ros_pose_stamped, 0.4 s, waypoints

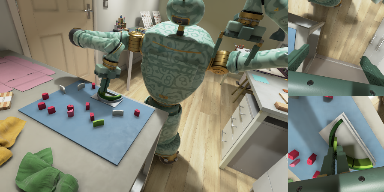R 450 -265 821, 21 -14 -97, -84 48 -25, 6. L 344 226 1077, 0 0 -100, 0 100 0, 110. Base. Camera 977 78 1218, -81 -21 -55, -34 93 15
right_pose: {position: {x: 0.4502, y: -0.2651, z: 0.8213}, orientation: {x: -0.497, y: 0.858, z: -0.113, w: 0.058}}
right_gripper: {position: 0.0062}
left_pose: {position: {x: 0.3441, y: 0.2263, z: 1.0767}, orientation: {x: 0.001, y: -1.000, z: 0.000, w: 0.001}}
left_gripper: {position: 0.1100}
base: {forward: 0.0000, left: 0.0000, turn_left: 0.000}

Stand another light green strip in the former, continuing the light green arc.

right_pose: {position: {x: 0.4530, y: -0.2629, z: 0.8116}, orientation: {x: -0.533, y: 0.836, z: -0.111, w: 0.068}}
right_gripper: {position: 0.0037}
left_pose: {position: {x: 0.3441, y: 0.2265, z: 1.0766}, orientation: {x: 0.001, y: -1.000, z: 0.000, w: 0.001}}
base: {forward: 0.0000, left: 0.0000, turn_left: -0.001}
